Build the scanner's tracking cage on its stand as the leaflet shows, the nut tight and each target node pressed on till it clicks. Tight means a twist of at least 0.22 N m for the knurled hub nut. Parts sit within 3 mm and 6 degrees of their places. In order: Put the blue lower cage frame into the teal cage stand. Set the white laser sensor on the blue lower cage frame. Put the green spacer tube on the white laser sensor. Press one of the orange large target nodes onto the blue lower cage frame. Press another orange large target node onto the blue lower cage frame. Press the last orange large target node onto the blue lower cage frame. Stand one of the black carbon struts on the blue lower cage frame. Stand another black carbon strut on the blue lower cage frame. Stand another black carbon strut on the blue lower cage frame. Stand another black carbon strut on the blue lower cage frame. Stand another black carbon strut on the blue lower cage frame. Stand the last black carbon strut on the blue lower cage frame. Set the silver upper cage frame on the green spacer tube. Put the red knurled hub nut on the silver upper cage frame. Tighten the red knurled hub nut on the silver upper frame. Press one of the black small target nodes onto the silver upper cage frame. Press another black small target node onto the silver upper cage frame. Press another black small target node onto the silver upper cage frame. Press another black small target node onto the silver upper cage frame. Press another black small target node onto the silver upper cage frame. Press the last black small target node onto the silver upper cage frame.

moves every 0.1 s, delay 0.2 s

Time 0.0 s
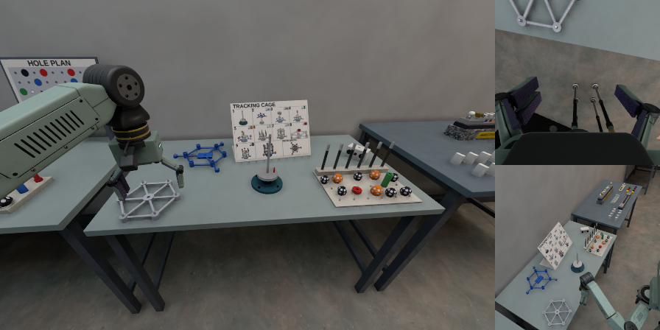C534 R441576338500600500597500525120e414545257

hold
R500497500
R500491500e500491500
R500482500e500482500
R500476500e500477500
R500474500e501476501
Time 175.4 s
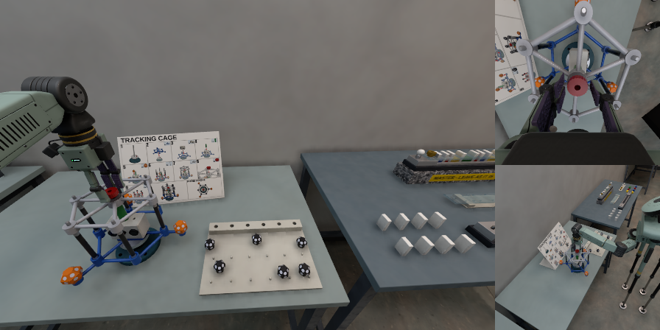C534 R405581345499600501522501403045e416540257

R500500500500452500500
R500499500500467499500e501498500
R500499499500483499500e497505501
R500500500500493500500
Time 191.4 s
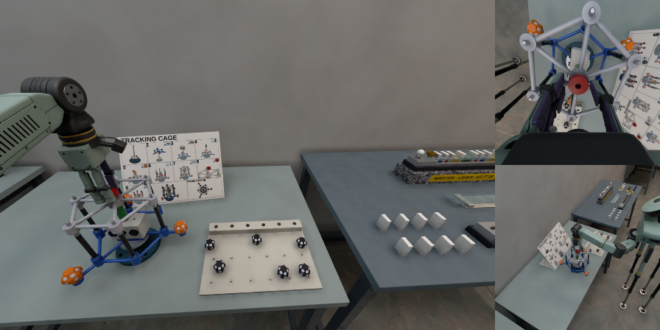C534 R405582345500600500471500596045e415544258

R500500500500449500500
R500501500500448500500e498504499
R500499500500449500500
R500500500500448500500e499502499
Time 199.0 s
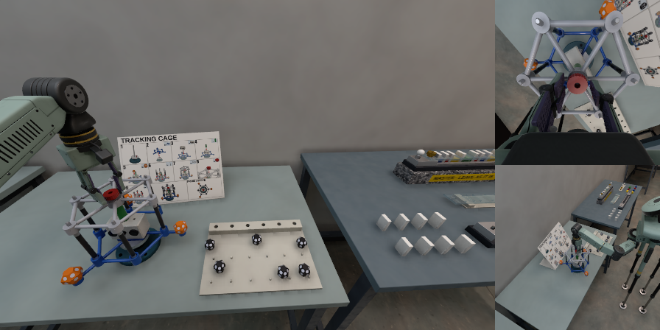C534 R406582345500600499539501592045e412550260

R500500500500449500500
R500499500501448500500
R500499500500448500500
R500500500500449500500
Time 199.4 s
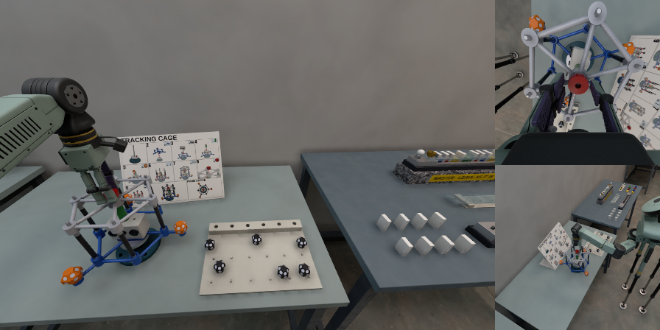C534 R405582345501600500463500593045e414546259

R500500500500449500500e503493498
R500500500500449500500e501497498
R499500500500448500500e501498499
R500500500500448500500e499502499
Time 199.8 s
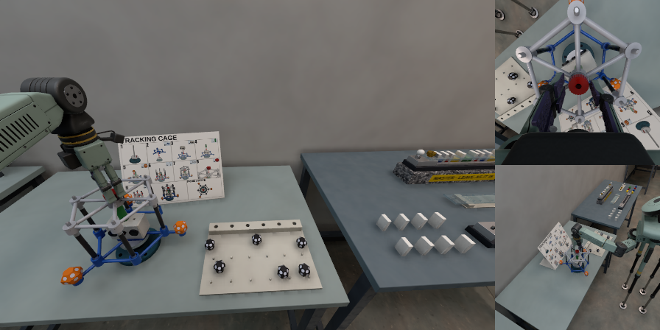C534 R406582345501600500409501541045e416541257

R500500500500448500500
R500500500500448500500e500500499
R500500499500448500500e499501500
R500500500500448500500e500500500
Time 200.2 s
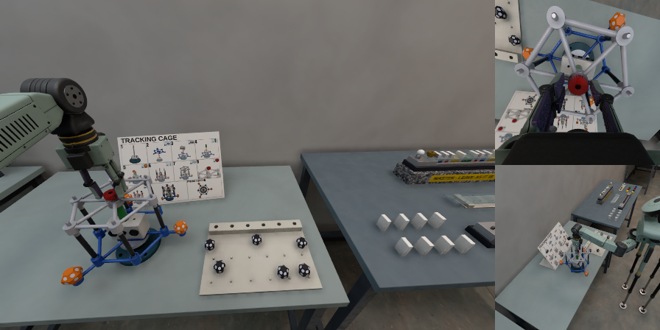C534 R405582345500600500406500466045e416541257

R500500500500448500500e499502501
R500500500500448500500
R500500500500447500500e500499501
R500499500500449500500e499501501
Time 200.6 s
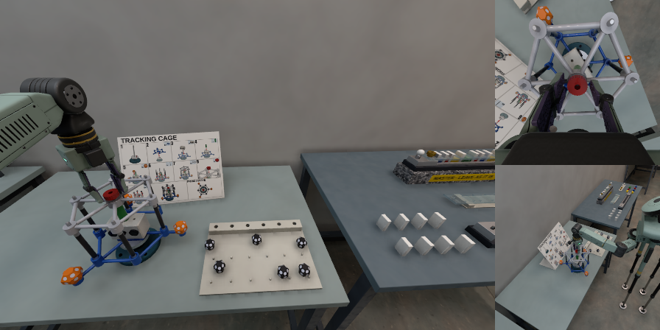C534 R406582345500600501457501410045e415541257

R500500500500449500500e500500501
R500501500499448500500e500502502
R500500500500449500500
R500500500500448500500
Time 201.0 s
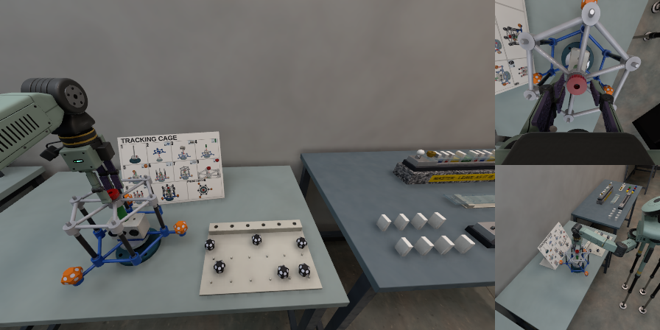C534 R405582345500600500532500405045e416541257

R500499499500450500500e502495500
R500500500500463500500e497506501
R500502501500478500500
R500502500500489500500
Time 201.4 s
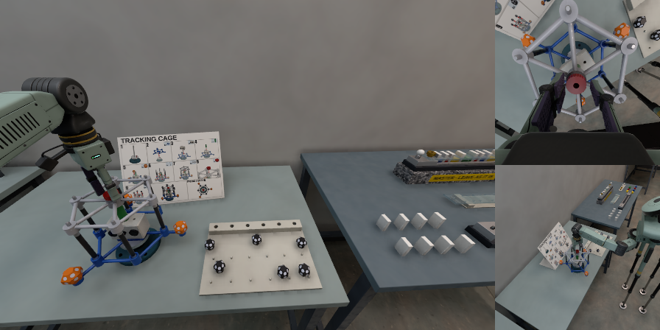C534 R405582345499600500587500451045e417539257

hold
hold
R500500500500501500460
R500500500500501500460
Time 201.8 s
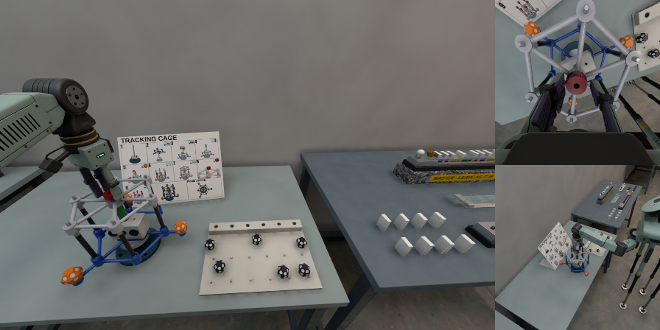C534 R405582345499600500593501464045e416540257

R500500500500500500460
R500500500500500500460
R501500500
hold
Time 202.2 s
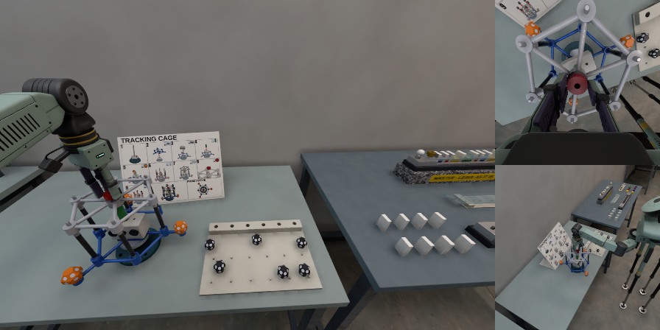C534 R405582345499600500593501464035e416540257

hold
hold
hold
hold
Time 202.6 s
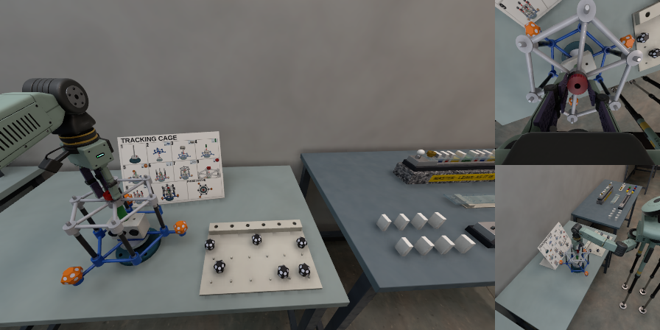C534 R405582345499600500593501464034e416540257

R501500500500522499500
R501500500500544499500
R501500500500553500500
R502500500500554500500
